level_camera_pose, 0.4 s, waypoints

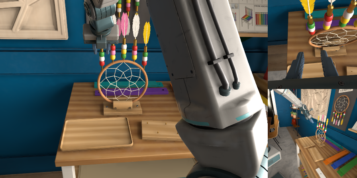R -106 260 765, -8 78 62, 99 0 13, 32. Base. Camera 590, 2 48 88, 100 -5 0
R474565441492578562599500513032 B500500500

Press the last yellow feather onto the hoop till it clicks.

R474564440492578562599499513032
